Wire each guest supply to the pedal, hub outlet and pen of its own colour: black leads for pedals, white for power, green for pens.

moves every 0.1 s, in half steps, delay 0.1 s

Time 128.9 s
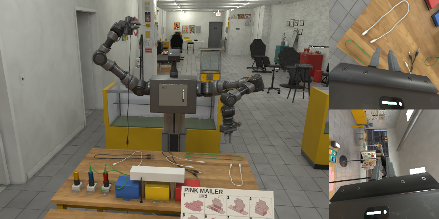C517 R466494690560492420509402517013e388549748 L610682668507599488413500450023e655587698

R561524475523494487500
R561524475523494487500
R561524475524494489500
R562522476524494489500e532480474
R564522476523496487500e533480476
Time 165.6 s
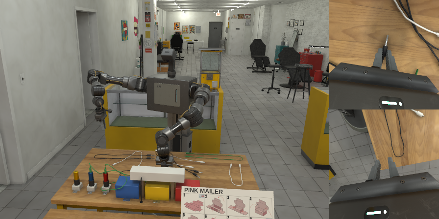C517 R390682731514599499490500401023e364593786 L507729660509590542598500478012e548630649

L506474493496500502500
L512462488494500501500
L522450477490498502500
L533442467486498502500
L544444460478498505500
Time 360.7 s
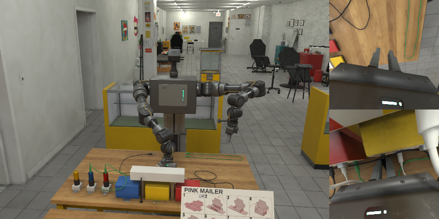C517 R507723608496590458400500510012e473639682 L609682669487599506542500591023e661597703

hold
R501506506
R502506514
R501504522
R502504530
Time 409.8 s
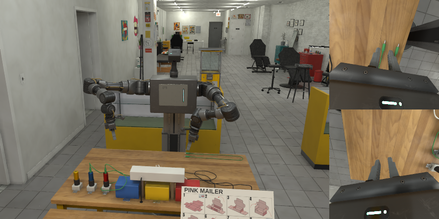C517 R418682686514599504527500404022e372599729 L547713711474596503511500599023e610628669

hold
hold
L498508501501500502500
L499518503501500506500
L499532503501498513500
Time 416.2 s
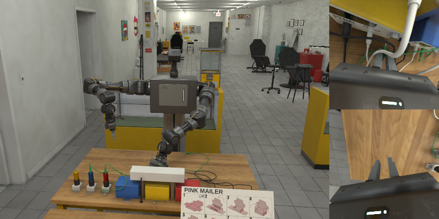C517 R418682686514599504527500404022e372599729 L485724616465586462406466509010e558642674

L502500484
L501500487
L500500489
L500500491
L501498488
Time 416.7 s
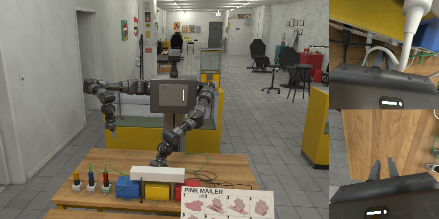C517 R418682686514599504527500404022e372599729 L485724613465586462406466509010e555642675

L501500488
L500500491
hold
hold
L501500487
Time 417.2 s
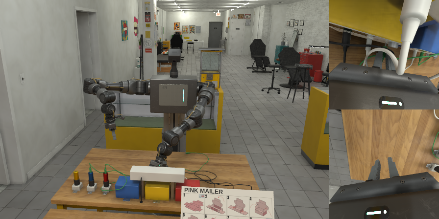C517 R418682686514599504527500404022e372599729 L485724612465586463406466509010e553642676

L499500478
L499500474
L500498471
L500498471
hold
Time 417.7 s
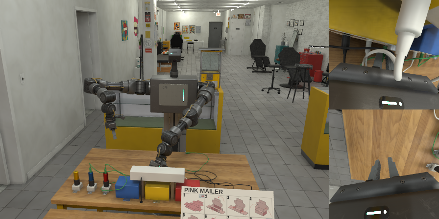C517 R418682687514599503527500404022e372599729 L485724611466587464406467509010e545641679

hold
L500500480
hold
hold
hold
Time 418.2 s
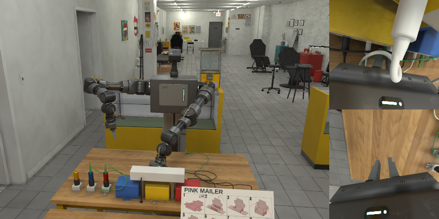C517 R418682687514599504527500404022e372599729 L485724610467587463406467508010e544641680

L501500478
L499500474
hold
hold
hold
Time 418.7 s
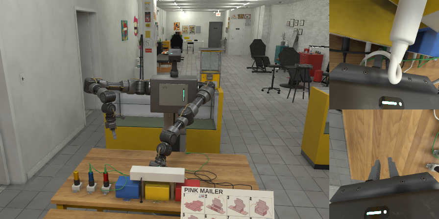C517 R418682687514599503527500404022e372599729 L485724609467587463406468508010e539641683

hold
hold
L500510489498500505500
L501504493e569514469
L501500497e567518474
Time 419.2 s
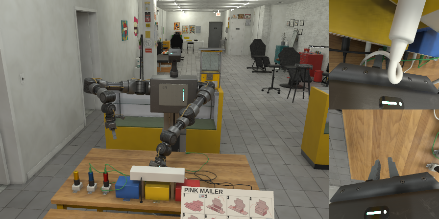C517 R418682687514599504527500404022e372599729 L485724609467586462406467508010e546642679

L501500502
L502500504
hold
hold
hold
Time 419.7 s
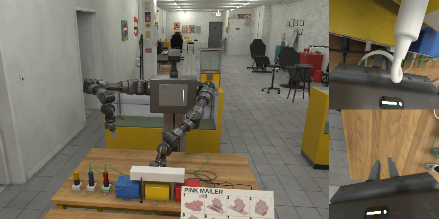C517 R418682686514599504526500404022e372599729 L485724609466586462406466509010e551644677

hold
L502500504503502501513
hold
hold
hold
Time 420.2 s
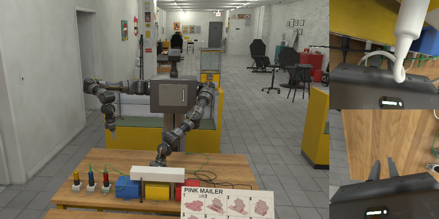C517 R418682686514599504527500404022e372599729 L485724610465586462406466509023e551644677

hold
hold
hold
L500494504
L502486510
L504476518
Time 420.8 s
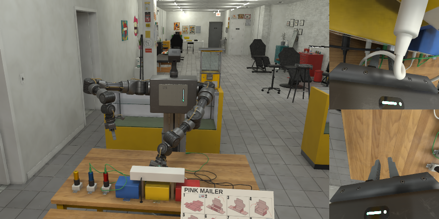C517 R418682686514599504527500404022e372599729 L485723611465586463406466509023e554644677

L510468526500502500500
L518456536502508499500
L533448540501514497500
L551440540502524495500e589470473
L566440538504530494500e590462475
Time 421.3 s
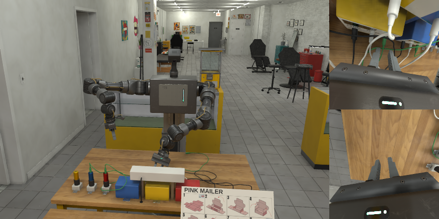C517 R418682686514599504527500404022e372599729 L491711619463587466407467517023e571641671

L577438540506536493500
L582438540506538493500
L584438541503540492500
L586436540502542490500
L586436540502542490500
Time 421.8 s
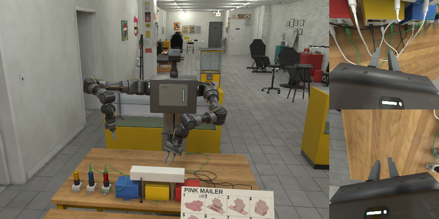C517 R418682686514599504527500404022e372599729 L509697628460589479414472543023e590633667

L585438538502540490500e572442500
L585438538502540490500e572426503
L585436538502540490500e572414509
L586436540502540490500e569400512
L587438542500540491500e566406520
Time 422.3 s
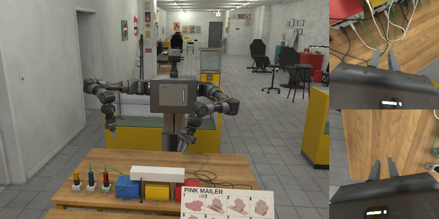C517 R418682686514599504527500404022e372599729 L533680638463593493433479572023e613613668

L588446539500540491500e562422525
L588458539499540492500e557434529
L587476537499540492500e558450531
L590490538498540490500e556464532
L590506538498540490500
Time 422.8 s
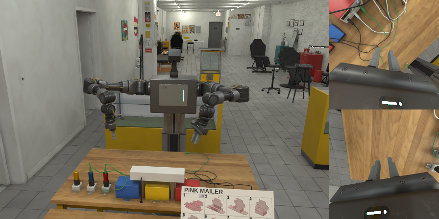C517 R418682686514599504527500404022e372599729 L552671647469595502457484589023e626599674

L589514537496540491500
L589516537495540494500e554482537
L589518537495538494500e553478540
L589518537495538494500
L587518537495538494500
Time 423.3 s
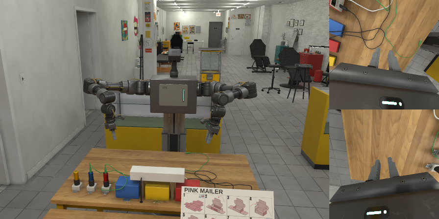C517 R418682686514599504527500404022e372599729 L575675656477597507489490599023e640595683

L587518537495538494500
L586518536492540493500
L588518535490540493500e546488549
L586516534491538495500e545488552
L578514533494534496500e545498552
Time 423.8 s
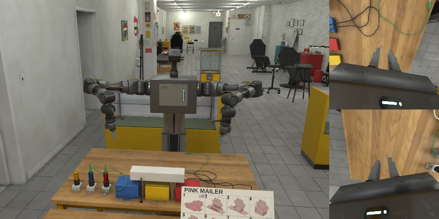C517 R418682686514599504527500404022e372599729 L599680665485599507525497597023e655594697

L568514529495530498500e541512547
L548510520497522497500e528506533
L532506512497514499500
L515502504
hold
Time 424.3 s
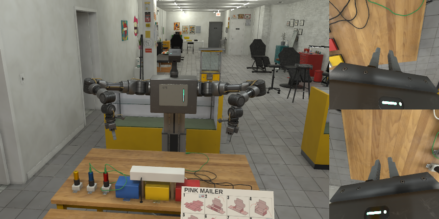C517 R418682686514599504527500404022e372599729 L610682670487599506541500591023e662596704

L500500500499500498500
hold
hold
B500500502
B500500509
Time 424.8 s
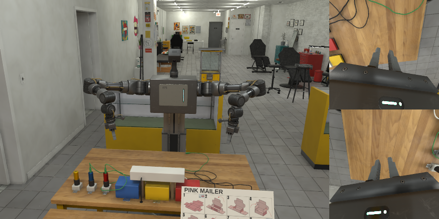C517 R418682686514599504527500404022e372599729 L610682670488599506541500591023e662596705

B500500520
L501500502 B500500530
L503500503 B500500539
R504498500 B500500548
L503500501 B500500557
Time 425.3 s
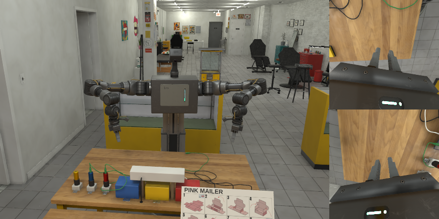C517 R428682676514599505536500407022e377599717 L621682680487599505532500595023e668596717

R502500499 L503500501 B500500563
B500500568
R502500499 B500500573
L501500502 B500500577
B500500580
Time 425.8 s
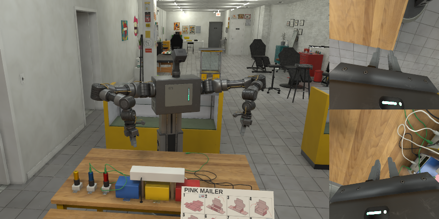C517 R458682655512599509558500419022e397599683 L644682708486599501507500600023e680596754

B500500581
B500500580
B500500578
B500500577
B500500573
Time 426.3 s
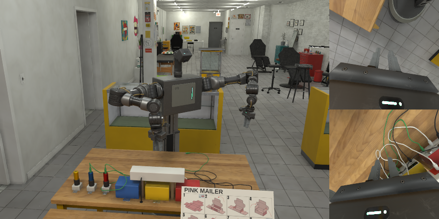C517 R503682641508599512582500442022e440599645 L662682751487599497475500597023e680596811

B500500567
B500500560
B500500553
R497500499 B500500545
B500500535
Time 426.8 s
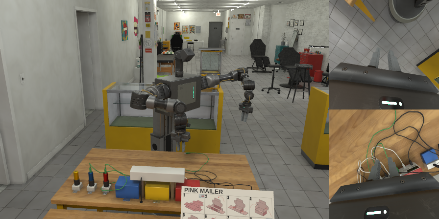C517 R534682641505599514592500461022e472599631 L665682782488599494454500589023e670596845

R497500499 L498500496 B500500526
B500500516
R496500500 L500498496 B500500507
hold
L499498498
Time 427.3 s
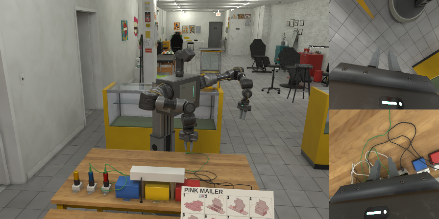C517 R541682641505599514594500466022e480599628 L665682790488599493449500586023e666596852

hold
hold
hold
R500502504500496500500
R500504509500492500500
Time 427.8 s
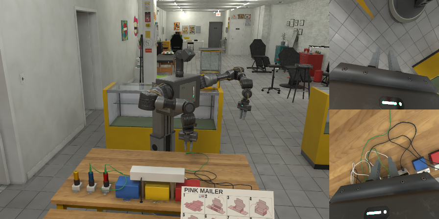C517 R541682642505599514594500467022e479599628 L665682789488599493450500586023e666596852

R500506515500488500500
R503510521502482499500
R503514527502474499500
R502516534502468499500
R503518540502464499500
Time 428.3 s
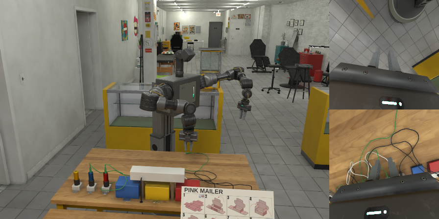C517 R542685647502599515599500485022e483600628 L665682789488599493450500586023e666596852

R503520545503460501500
R504522547503458501500
R504522547503458501500
R503522545502458499500
R503520545502458499500e547502501
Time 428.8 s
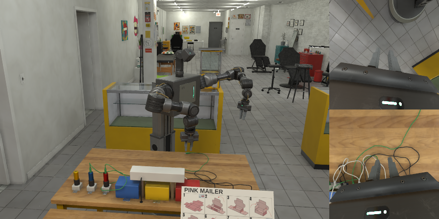C517 R543691658496598517598500520022e492602627 L665682789488599493450500586023e666596852

R503520545503458501500
R505520544503460501500
R504522549503460501500
R503522551503458501500
R502522554503458501500
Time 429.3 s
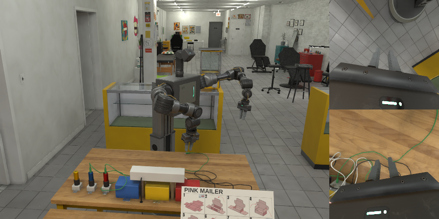C517 R544695669490598516586500550022e503603627 L665682789488599493450500586023e666596852

R504522557503458501500
R505522564503458501500
R506522567503458501500
R505520570501460502500e596516529
R506520572501460502500
